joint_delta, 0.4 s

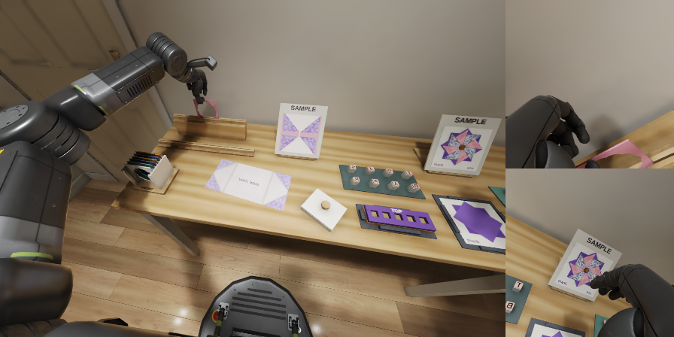R joints 119 89 -79 100 -101 89 -155, 423 -532 266, 0 0 -100, 95 -30 0, 96, tips 15 -12 123, 21 106 124, 4 106 125, -13 107 122, -28 104 102. L joints 100 38 -83 67 64 -63 37, 713 274 168, 11 1 -99, -99 -6 -11, 11, tips 17 -29 106, 18 -66 108, 6 -43 74, -10 -40 66, -22 -39 60. Torso joints 211. Base. Camera 135 9 491, 63 9 -77, 13 -99 -2

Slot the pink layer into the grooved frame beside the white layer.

Rt500500500 L489501500499497511496493t500495500i500505500m500500499r500500500l500500500 B500500500
